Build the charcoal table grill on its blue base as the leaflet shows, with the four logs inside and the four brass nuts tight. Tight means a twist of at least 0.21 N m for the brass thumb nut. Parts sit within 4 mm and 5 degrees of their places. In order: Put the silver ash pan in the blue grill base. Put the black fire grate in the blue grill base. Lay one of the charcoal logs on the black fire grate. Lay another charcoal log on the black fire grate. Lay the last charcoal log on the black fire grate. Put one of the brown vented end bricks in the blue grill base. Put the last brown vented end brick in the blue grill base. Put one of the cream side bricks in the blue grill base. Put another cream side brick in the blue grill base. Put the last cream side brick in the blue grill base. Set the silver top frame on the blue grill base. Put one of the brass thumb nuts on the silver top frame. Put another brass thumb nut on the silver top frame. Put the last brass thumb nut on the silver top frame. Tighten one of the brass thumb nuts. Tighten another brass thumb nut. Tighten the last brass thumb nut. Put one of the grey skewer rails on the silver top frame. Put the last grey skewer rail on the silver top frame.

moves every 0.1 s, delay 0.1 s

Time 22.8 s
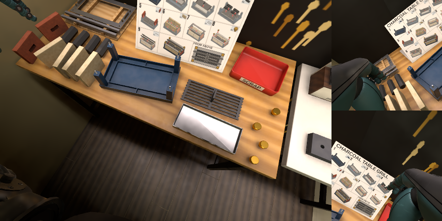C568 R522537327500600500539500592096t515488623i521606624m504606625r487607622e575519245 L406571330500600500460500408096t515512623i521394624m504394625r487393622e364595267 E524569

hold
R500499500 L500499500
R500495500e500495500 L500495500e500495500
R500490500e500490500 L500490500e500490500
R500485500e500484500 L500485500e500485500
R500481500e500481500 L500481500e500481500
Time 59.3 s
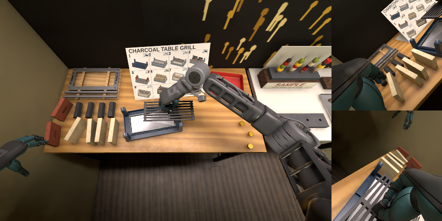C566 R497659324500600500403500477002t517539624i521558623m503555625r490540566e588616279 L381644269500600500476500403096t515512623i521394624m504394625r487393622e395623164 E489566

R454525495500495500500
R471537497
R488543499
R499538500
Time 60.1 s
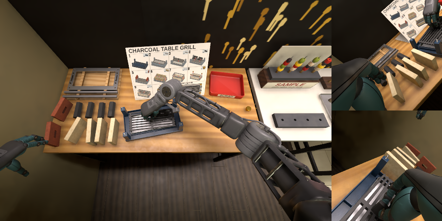C566 R481681322500600500404500472002t517539624i521558623m503555625r490540566e573621278 L381644269500600500476500403096t515512623i521394624m504394625r487393622e395623164 E489566

hold
hold
hold
R499497501
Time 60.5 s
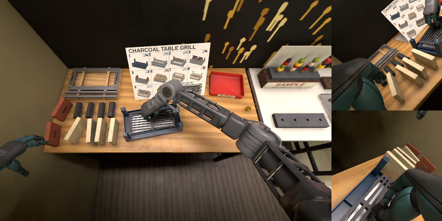C566 R481681322500600500404500472002t517539624i521558623m503555625r490540566e573621278 L381644269500600500476500403096t515512623i521394624m504394625r487393622e395623164 E489566

R499497502
hold
hold
hold
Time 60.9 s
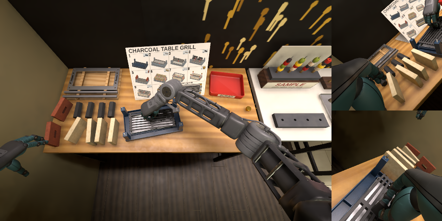C566 R480681322500600500404500472002t517539624i521558623m503555625r490540566e572621278 L381644269500600500476500403096t515512623i521394624m504394625r487393622e395623164 E489566

R501503501500496501500
R501507501501493502500
R501510501501494501500
R500509500
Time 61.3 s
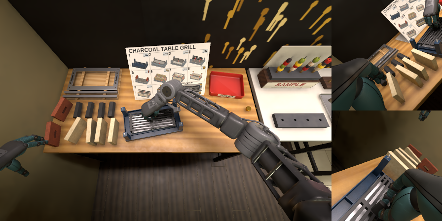C566 R481683322498600501406498466002t517539624i521558623m503555625r490540566e571621278 L381644269500600500476500403096t515512623i521394624m504394625r487393622e395623164 E489566

R500505500500499500500
hold
hold
R500500501t500515495i500493497m501498499
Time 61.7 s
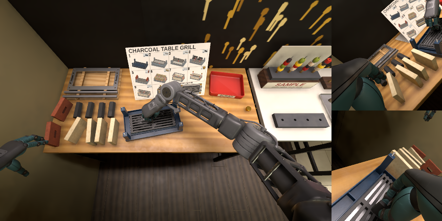C566 R481686322498600501407498464002t517539624i522558623m503555625r490540566e570622277 L381644269500600500476500403096t515512623i521394624m504394625r487393622e395623164 E489566

R500499501t500505498i500497499m500499499
R500494500t500499500i500501500m500501500
R500487500t500497500i499503500m499503500
R501476500t500495500i499505500m499505500
R501467500t498491499i501508501m501507500
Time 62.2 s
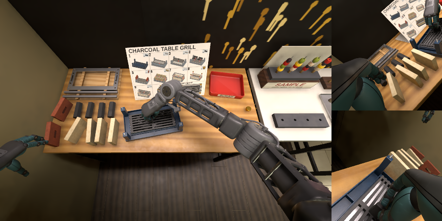C566 R481680322498600501407498464009t518536625i521562624m502559625r490540566e572621278 L381644269500600500476500403096t515512623i521394624m504394625r487393622e395623164 E489566

R500462500t498493500i502505501m502505500
R500463500i502500501m503503500
R500472500t499499500i501497501
R500483500e504492505
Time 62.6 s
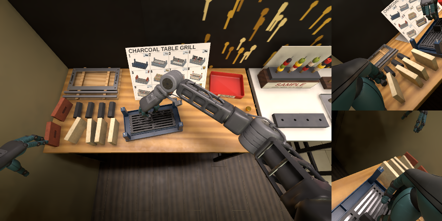C566 R481667322498600501407498464021t516529624i523566625m505564625r490540566e574618280 L381644269500600500476500403096t515512623i521394624m504394625r487393622e395623164 E489566

R500492499m501500500
hold
hold
hold
hold
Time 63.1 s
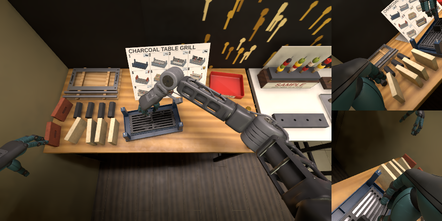C566 R481664322498600501407498464020t515529624i523564625m506564625r490540566e575616282 L381644269500600500476500403096t515512623i521394624m504394625r487393622e395623164 E489566

hold
Ri501501500
R500501500
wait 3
B500500497
B500501490
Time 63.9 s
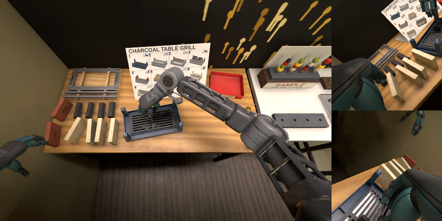C566 R481664322498600501406498465020t515529624i524565625m506564625r490540566e576616281 L381644269500600500476500403096t515512623i521394624m504394625r487393622e395623165 E489566

B501503479
B501505467
B501507456
B501508446
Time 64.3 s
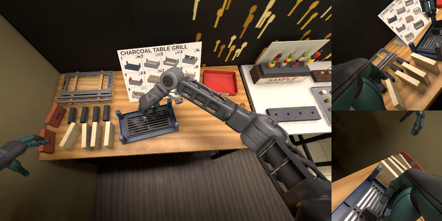C567 R485665319498600501405498469020t515529624i524565625m506564625r490540566e578618274 L383646270500600500472500404096t515512623i521394624m504394625r487393622e392624165 E489566

B501509438
B501511431
B500512425
B499513421
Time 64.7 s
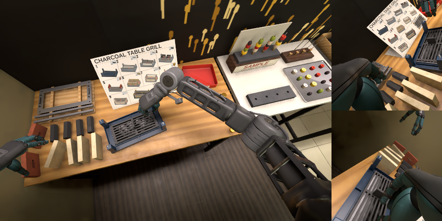C566 R488664324498600501405498470020t515529624i524565625m506564625r490540566e580616278 L385644276500600500471500404096t515512623i521394624m504394625r487393622e393622171 E489566

B499513419
B498513419
B497512420
B497511423
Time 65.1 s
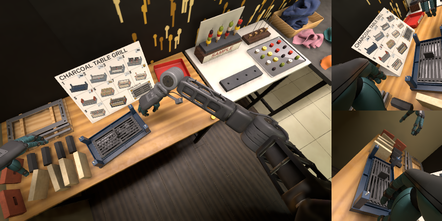C566 R489668322498600501405498470020t515529624i524565625m506564625r490540566e581620276 L386648274500600500470500405096t515512623i521394624m504394625r487393622e394626170 E489566

B497511428
B496510434
B496508441
B496506450
